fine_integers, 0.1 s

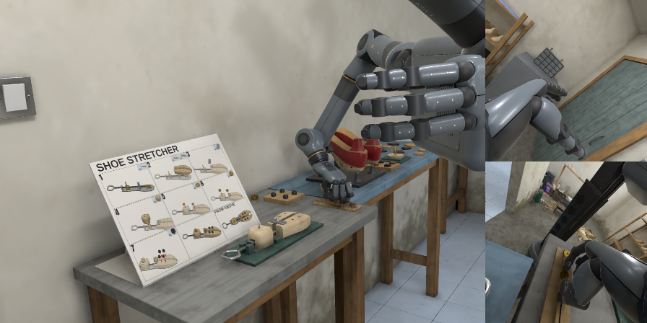R 227 -456 13, 2 2 -100, -55 84 0, 7, tips 17 29 107, 25 61 108, 6 44 75, -13 40 66. L 375 425 429, 88 -48 -5, -48 -88 1, 96, tips 17 13 122, 29 -106 123, 6 -107 125, -18 -107 121. Base. Camera 532 894 465, -1 -98 -22, -100 3 -6
22705,-45609,1252,-8901,29882,157,714,1730,2888,10685,2528,6133,10828,560,4372,7464,-1310,4010,6645,37465,42467,42885,19966,-4966,18861,9600,1685,1263,12196,2906,-10595,12350,560,-10687,12460,-1799,-10703,12098,0,0,0

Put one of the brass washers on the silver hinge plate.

22733,-45644,1138,-8900,29875,156,0,1830,3128,10620,2530,5820,10718,560,4371,7210,-1309,4008,6391,37496,42413,42901,19971,-4969,18859,9600,1683,1261,12197,2905,-10594,12350,560,-10686,12460,-1799,-10705,12098,-2,-1,0
